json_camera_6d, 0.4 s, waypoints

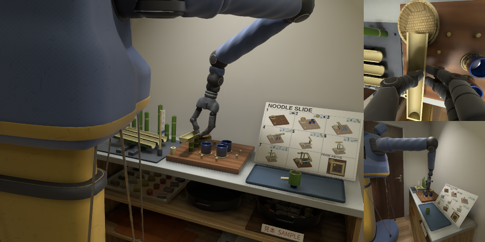R 89 54 1543, -26 94 22, 89 32 -33, 0, tips 0 -12 176, 15 10 178, -15 10 178. Base. Camera 1341, 3 -97 -24
{"arm": {"position": [0.089, 0.054, 1.543], "rotation": [0.383, -0.108, 0.917, 0.887, 0.319, -0.333], "gripper": 0.000, "thumb": [0.000, -0.012, 0.176], "index": [0.015, 0.010, 0.178], "middle": [-0.015, 0.010, 0.178]}, "base": [0.000, 0.000, 0.000]}

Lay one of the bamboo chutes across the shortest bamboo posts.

{"arm": {"position": [0.089, 0.055, 1.543], "rotation": [0.391, -0.113, 0.913, 0.882, 0.329, -0.337], "gripper": 0.007, "thumb": [0.000, -0.016, 0.177], "index": [0.015, 0.015, 0.178], "middle": [-0.015, 0.015, 0.179]}, "base": [0.000, 0.000, 0.000]}
